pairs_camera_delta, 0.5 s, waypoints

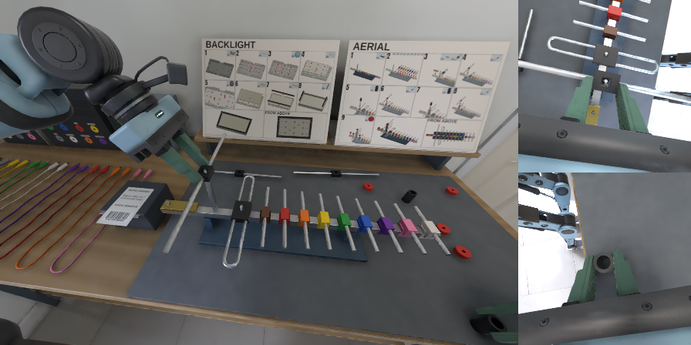R 403 260 296, -57 57 60, 11 -67 74, 22. L -116 -8 325, 50 67 54, -10 67 -74, 31. Base. Camera 428, 0 -75 -67

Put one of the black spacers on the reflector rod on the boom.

R: position x=+6 y=-6 z=-7 rotation rx=+0.1 ry=+0.0 rz=+0.0 grip=-22 | L: position x=+0 y=+6 z=+5 rotation rx=-0.1 ry=+0.0 rz=+0.8 grip=-31
